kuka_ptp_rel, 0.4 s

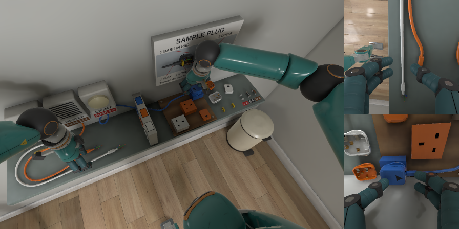R joints 85 46 -72 82 74 -83 -40, 580 -170 76, 23 -8 -97, -6 99 -10, 44, tips 0 -31 145, 12 30 146, -12 30 146. L joints 110 69 -121 101 -69 59 44, 438 296 51, -9 -1 -100, 99 6 -9, 30, tips 0 24 146, 12 -23 147, -12 -23 147. Torso joints 483. Base. Camera 212 94 633, 43 -21 -88, -35 -93 5

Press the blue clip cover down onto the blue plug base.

R: PTP_REL {A1 0.90, A2 -2.26, A3 -1.40, A4 0.07, A5 -2.70, A6 -1.52, A7 3.89}
R: GRIP(30.9)
R: SET_thumb({thumb_x 0.0, thumb_y 6.0, thumb_z -0.7})
R: SET_index({index_x 0.0, index_y -3.4, index_z -0.5})
R: SET_middle({middle_x 0.0, middle_y -4.1, middle_z -0.7})
L: GRIP(30.3)
